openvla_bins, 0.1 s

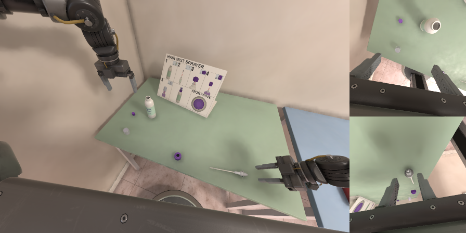R 369 246 499, -63 38 68, -22 75 -62, 41. L -235 -125 520, 0 64 77, 99 10 -9, 110. Base. Camera 601, 0 -64 -77

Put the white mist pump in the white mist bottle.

126 129 130 128 128 128 95 128 128 128 128 128 128 255 128 128 128
